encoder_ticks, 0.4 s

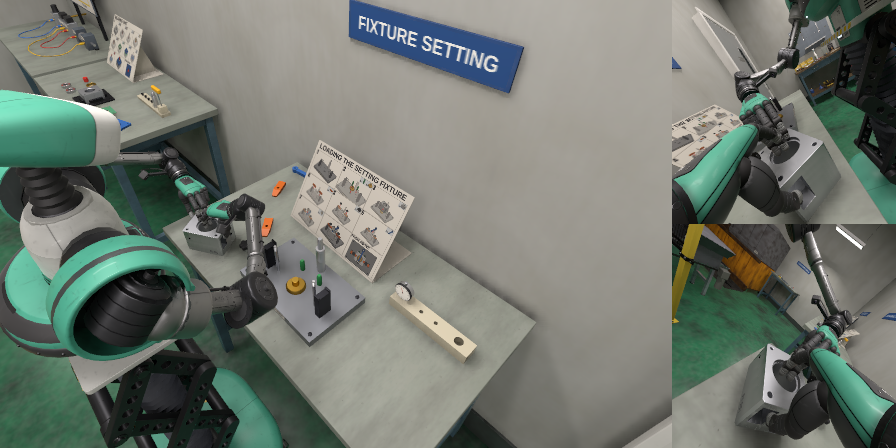R joints 43 -2 -64 71 81 -60 -60, 340 232 91, -9 28 -96, -29 91 29, 55, tips 15 12 124, 23 82 126, 6 82 125, -10 40 67, -22 39 60. L joints 7 71 -29 81 137 -80 -101, 326 338 90, -11 -43 -90, -12 90 -42, 59, tips 15 -10 124, 24 -84 125, 6 -84 125, -10 -40 66, -21 -39 59. Torso joints 389. Base. Camera 8 -691 963, 50 53 -68, 73 -68 0
2535,2028,1319,2851,2969,1370,1361,55,15,12,124,23,82,126,6,82,125,-10,40,67,-22,39,60,2130,2852,1723,2970,3608,1142,895,59,15,-10,124,24,-84,125,6,-84,125,-10,-40,66,-21,-39,59,389,0,0,2048

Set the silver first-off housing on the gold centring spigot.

2555,2027,1266,2811,3020,1418,1330,55,15,12,124,23,82,126,6,82,125,-10,40,66,-21,38,59,2140,2819,1708,2937,3586,1138,879,59,15,-10,124,24,-84,125,6,-84,125,-10,-40,66,-21,-39,59,389,0,0,2048
